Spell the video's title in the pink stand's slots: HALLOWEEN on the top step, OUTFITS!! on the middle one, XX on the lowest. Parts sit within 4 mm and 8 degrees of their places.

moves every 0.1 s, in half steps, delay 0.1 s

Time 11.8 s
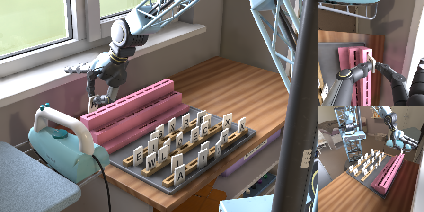C526 R452662593459587527436451558002t500492675i530627655m500517680r470627655e553538509

hold
hold
hold
hold
hold
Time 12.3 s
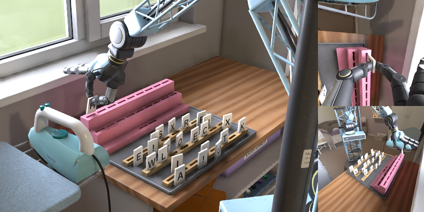C526 R452662594458586528436450558002t500492675i530627655m500517680r470627655e552539510

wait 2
Re504500505
Re510502509
Re514502512
R502502499
R499506498497500499500
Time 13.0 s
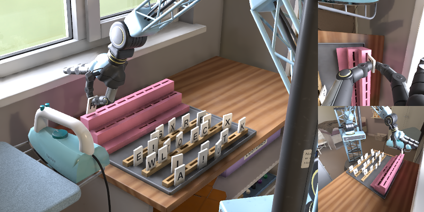C526 R452663594458586528436450558002t500492675i530627655m500517680r470627655e554540511

R502510499
R503510501
R503508501
R501508502499500498500
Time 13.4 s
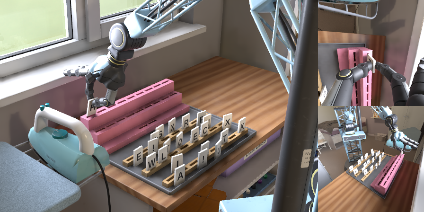C526 R452664593459587527436451559002t500492675i530627655m500517680r470627655e554540512

R498508505498500494500
R494506502497500488500
R492506501496500486500
R487508501497500482500
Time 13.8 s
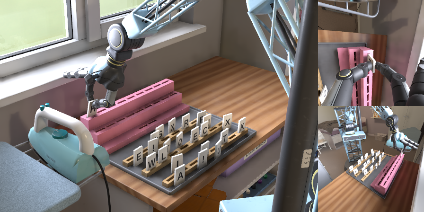C526 R452666594462589526434455559002t500492675i530627655m500517680r470627655e551542513

R490508502497502482500
R491502499497502488500
hold
hold
